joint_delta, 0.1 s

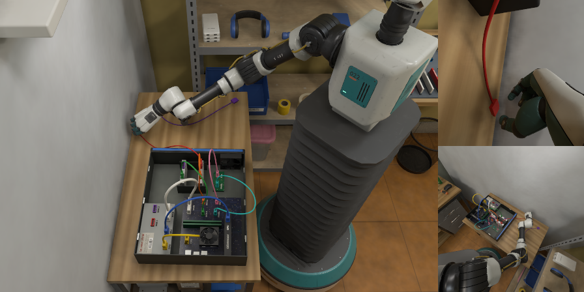R joints 1 42 62 19 -18 -26, 422 -665 41, 16 -65 -74, 98 22 2, 17, tips 15 24 124, 15 70 125, 7 43 74, -10 40 66, -21 39 60. Torso joints 445. Base. Camera 857 248 1215, -42 -42 -81, -71 70 0

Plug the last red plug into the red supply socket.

R538482441543524425501t500500500i500500500m500500500r500500500l500500500
